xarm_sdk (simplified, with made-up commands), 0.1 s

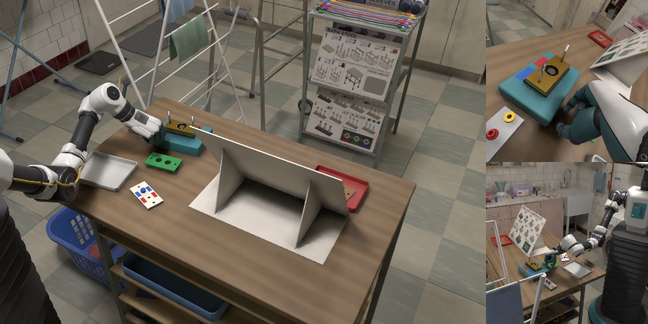R 568 -383 50, 22 -2 -98, -11 -99 0, 11, tips 15 28 124, 15 65 125, 7 43 75, -10 40 66, -22 39 60. Base. Camera -612 -786 993, 76 7 -65, 9 -100 -1
arm.set_servo_cartesian([567.9, -383.4, 49.5, -179.7, -12.8, -6.6])
arm.set_gripper_position(100)
arm.move_thumb(14.8, 28.0, 124.4)
arm.move_index(14.9, 65.4, 125.4)
arm.move_middle(6.6, 43.2, 74.5)
arm.move_ring(-9.6, 39.9, 65.6)
arm.move_little(-21.6, 38.8, 59.6)
base.move(0.0, 0.0, 0.0)

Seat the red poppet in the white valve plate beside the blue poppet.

arm.set_servo_cartesian([566.0, -383.5, 36.8, -179.7, -12.8, -7.4])
arm.set_gripper_position(99)
arm.move_thumb(14.8, 28.1, 124.4)
arm.move_index(14.6, 65.5, 125.5)
arm.move_middle(6.6, 43.2, 74.7)
arm.move_ring(-9.7, 40.1, 65.3)
arm.move_little(-21.4, 38.7, 59.6)
